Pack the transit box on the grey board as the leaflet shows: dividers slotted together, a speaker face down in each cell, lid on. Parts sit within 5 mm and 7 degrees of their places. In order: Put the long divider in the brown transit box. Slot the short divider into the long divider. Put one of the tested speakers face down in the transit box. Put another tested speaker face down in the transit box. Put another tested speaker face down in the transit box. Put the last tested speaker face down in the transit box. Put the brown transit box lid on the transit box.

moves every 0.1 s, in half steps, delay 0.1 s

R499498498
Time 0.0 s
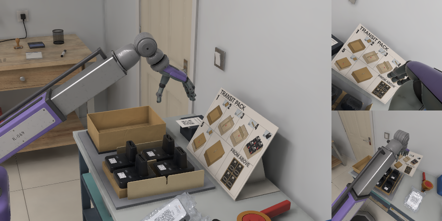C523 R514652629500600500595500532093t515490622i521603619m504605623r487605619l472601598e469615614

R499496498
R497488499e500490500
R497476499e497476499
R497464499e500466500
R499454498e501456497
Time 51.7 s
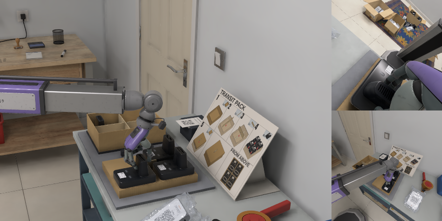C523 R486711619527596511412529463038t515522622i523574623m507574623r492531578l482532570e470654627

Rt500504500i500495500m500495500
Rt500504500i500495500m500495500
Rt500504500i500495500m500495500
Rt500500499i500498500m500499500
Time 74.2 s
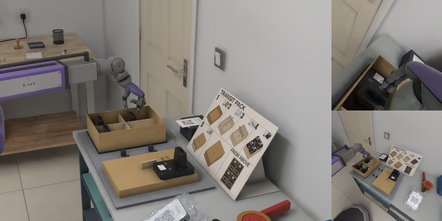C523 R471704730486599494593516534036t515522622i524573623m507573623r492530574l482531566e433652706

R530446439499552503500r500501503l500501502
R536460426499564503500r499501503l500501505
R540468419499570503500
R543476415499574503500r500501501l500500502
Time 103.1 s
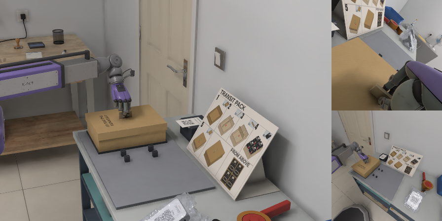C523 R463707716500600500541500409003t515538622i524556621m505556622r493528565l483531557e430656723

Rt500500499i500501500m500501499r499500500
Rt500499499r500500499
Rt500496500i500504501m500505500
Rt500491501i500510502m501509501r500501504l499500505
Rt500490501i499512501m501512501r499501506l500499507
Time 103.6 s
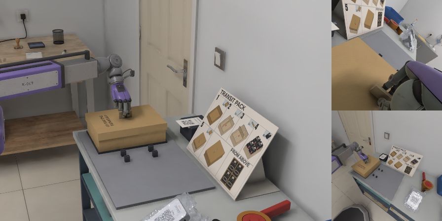C523 R463707716500600500542500409007t515536621i525558622m504558622r493528566l484531557e430656723

Rt500494500i499507500l499501509
Rm501503500r499501503l499501505
Rr500501503l499500503
Rr500501503l500501502
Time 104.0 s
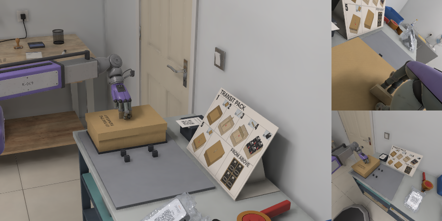C523 R463707716500600500542500409026t515527622i524568623m505569623r492530573l483531565e430656723

Rr500501503l500501502
Rr499501503l500501505
R499496498l500501504
R499494498
R501488497
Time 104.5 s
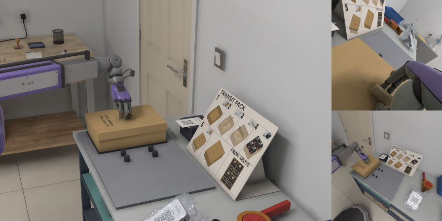C523 R463707716500600500541500409026t515527622i524568623m506569623r491531578l482532570e430656723

R501476497
R499458498
R499440496
R499420496
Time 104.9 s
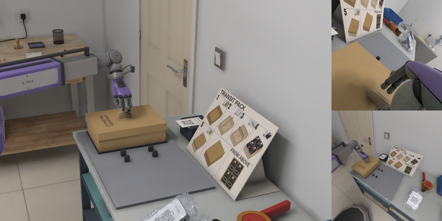C523 R463699716500600500542500409026t515527622i524568623m506569623r491531578l482532570e430649723

R499414498
R499420498
R499436496
R499454496
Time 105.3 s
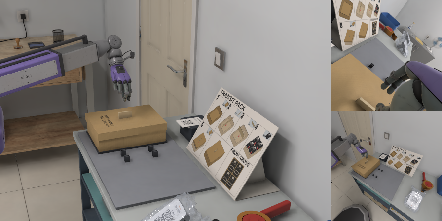C523 R463684716500600500542500409026t515527622i524568623m506569623r491531578l482532570e430638723

R499474496
R501488497
hold
hold
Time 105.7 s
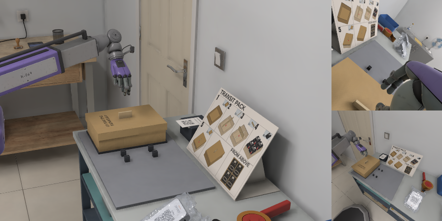C523 R464679716500600500541500409026t515527622i524568623m506569623r491531578l482532570e430633723

hold
hold
hold
hold
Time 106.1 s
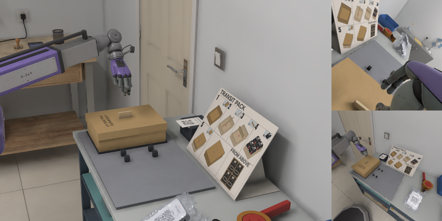C523 R464679716500600500542500409026t515527622i524568623m506569623r491531578l482532570e430633723

hold
hold
hold
hold
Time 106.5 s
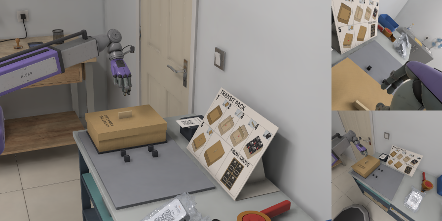C523 R464679716500600500542500409026t515527622i524568623m506569623r491531578l482532570e430633723

done
